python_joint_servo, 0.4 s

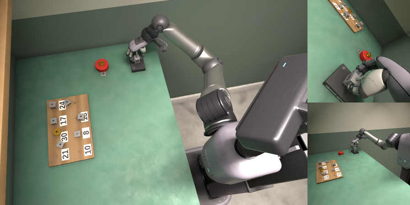R joints 137 132 80 107 -96 -89 -24, 267 -517 55, 2 2 -100, 100 1 2, 21, tips 13 22 104, 20 56 105, 5 56 105, -9 37 47. Torso joints 715. Base. Camera 367 80 902, -13 -39 -91, -97 23 5
arm.servo_j([2.392, 2.307, 1.393, 1.873, -1.675, -1.552, -0.419])
arm.gripper.move(0.021)
arm.move_thumb(0.013, 0.022, 0.104)
arm.move_index(0.020, 0.056, 0.105)
arm.move_middle(0.005, 0.056, 0.105)
arm.move_ring(-0.009, 0.037, 0.047)
torso.move(0.715)
base.move(0.000, 0.000, 0.000)

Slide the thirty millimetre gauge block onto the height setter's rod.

arm.servo_j([2.396, 2.321, 1.377, 1.875, -1.683, -1.540, -0.429])
arm.gripper.move(0.032)
arm.move_thumb(0.014, 0.017, 0.104)
arm.move_index(0.020, 0.062, 0.105)
arm.move_middle(0.005, 0.062, 0.105)
arm.move_ring(-0.009, 0.035, 0.050)
